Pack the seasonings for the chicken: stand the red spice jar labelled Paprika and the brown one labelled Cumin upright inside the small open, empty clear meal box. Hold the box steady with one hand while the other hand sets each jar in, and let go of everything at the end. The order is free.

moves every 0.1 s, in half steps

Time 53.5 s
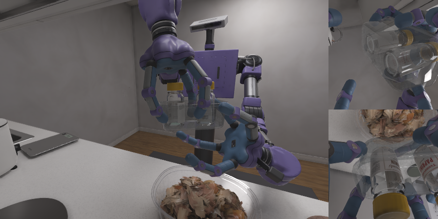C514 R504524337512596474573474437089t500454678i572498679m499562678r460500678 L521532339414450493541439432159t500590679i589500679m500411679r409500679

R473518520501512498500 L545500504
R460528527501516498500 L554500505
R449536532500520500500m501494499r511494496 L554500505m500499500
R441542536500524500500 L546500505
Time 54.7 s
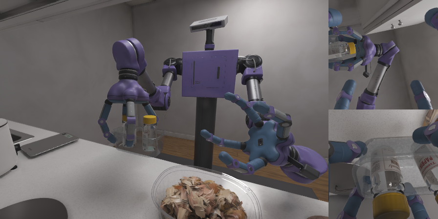C514 R467551360497596472532474409089t500454679i571498679m499562678r460499678 L540532340414450493541439432159t500590679i589500679m500411679r410500679

R436546539503526500500
R434544541500526500500
R436544542500526500500
R436546542500526500500i489500499
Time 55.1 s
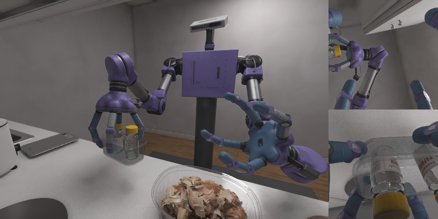C514 R453561369492596473513474404089t500454679i571498679m499562678r460499678 L539532340414450493541439432159t500590679i589500679m500411679r410500679

R436546539500526500500
R436544539500526500500
R436544539501524498500
R440544537501524498500
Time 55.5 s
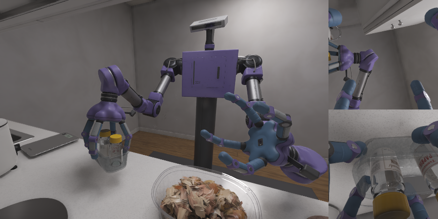C514 R439571378487596476495475403089t500454679i571497679m499562678r460499678 L540532340414450493541439432159t500590679i589500679m500411679r410500679

R446542535500522500500
R464540525500516500500
R479540514500508500500
R490534507
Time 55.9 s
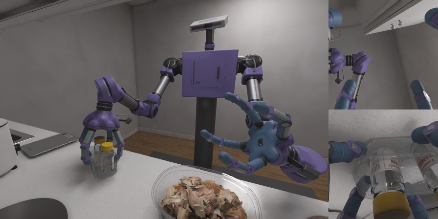C514 R432580383485596477485475404089t500454679i570497679m499562678r460499678 L540532340414450493541439432159t500590679i589500679m500411679r410500679

R496526502
R500520500i491502499m501495500r511495497
R503520500500500500500
hold
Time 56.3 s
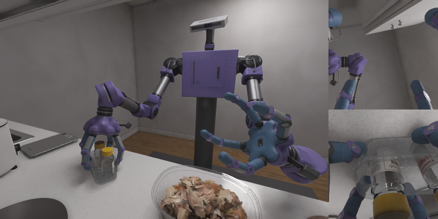C514 R432584383484596477485475404089t500454678i570498679m499563678r460499678 L539532340414450493541439432159t500590679i589500679m500411679r410500679

R500502500
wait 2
Rt500507497i493502499m501495499r508496497
R500500500t500502499i498500500m500498500r503499499
R500496500t500499500i501500500m500501500r499500500
R500494500t500499500i501500500m500501500r499500500
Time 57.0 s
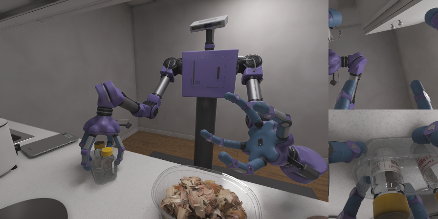C514 R432584383485596478485475404091t500453678i571497679m498564679r459499678 L539532340414450493541439432159t500590679i589500679m500411679r410500679

Rt500497500i503500500m500503500r497500500
R500496500t500492500i506501500m501506500r491500500
Rt500475500i520502500m501520500r470500500
Rt500467500i528502500m502535498r461501500
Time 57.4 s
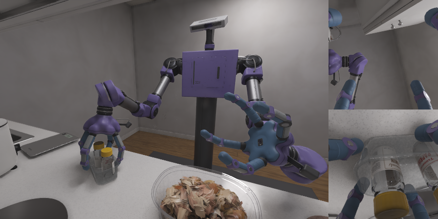C514 R432583383484596477485475404109t500443679i579498679m499571679r449499679 L539532340414450493541439432159t500590679i589500679m500411679r410500679

Ri520502500m502530498r468501500
Ri506501500m501510500
Rt500496500i495501500m500494501
R502496501i491500500m500487501
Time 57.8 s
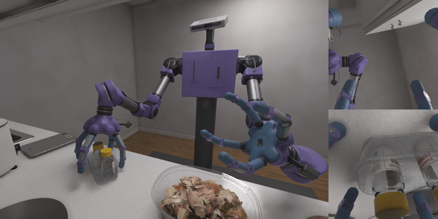C514 R432583383484596477485475404158t500417679i596500679m500594679r417500679 L539532340414450493541439432159t500590679i589500679m500411679r410500679

R506474505i490500500m500489500
R511446508i491500500m500494500
R516422512497500500500
R518412513495500504500
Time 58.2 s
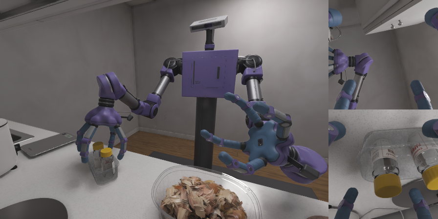C514 R434573384484596476485474405148t500416679i585500679m500584679r417500679 L540532340414450493541439432159t500590679i589500679m500411679r410500679

R518410513491500506500
R518418513488500506500
R514432511488500506500
R511448508491500506500
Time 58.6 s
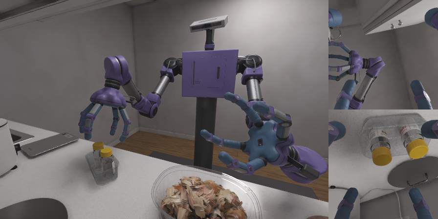C514 R437556387479593468487465407148t500416679i584500679m500584679r417500679 L539532340414450493541439432159t500590679i589500679m500411679r410500679

R506472505495500504500
R502492501
hold
hold
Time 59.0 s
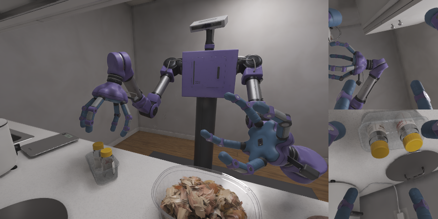C514 R438552387478591466487463408148t500416679i584500679m500584679r417500679 L539532340414450493541439432159t500590679i589500679m500411679r410500679

hold
hold
hold
hold
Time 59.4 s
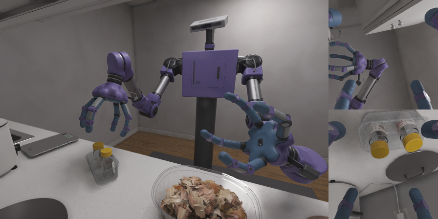C514 R438552387478591466487463408148t500416679i584500679m500584679r417500679 L540532340414450493541439432159t500590679i589500679m500411679r410500679

hold
hold
hold
hold
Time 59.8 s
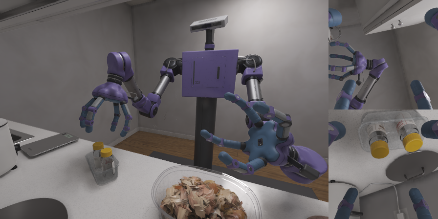C514 R438552387478591466487463408148t500416679i584500679m500584679r417500679 L539532340414450493541439432159t500590679i589500679m500411679r410500679

done
